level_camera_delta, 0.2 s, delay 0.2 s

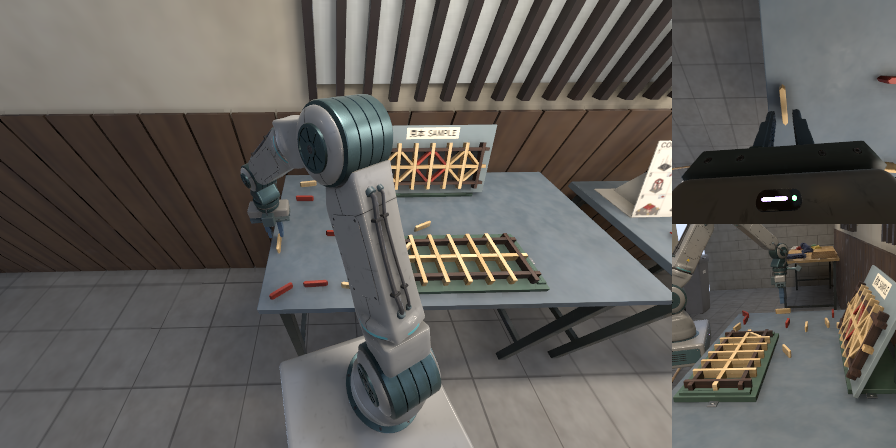R -192 557 486, 0 100 0, 100 0 9, 24. Base. Camera 622, 0 73 69, 100 0 0

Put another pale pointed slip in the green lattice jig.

R500531500
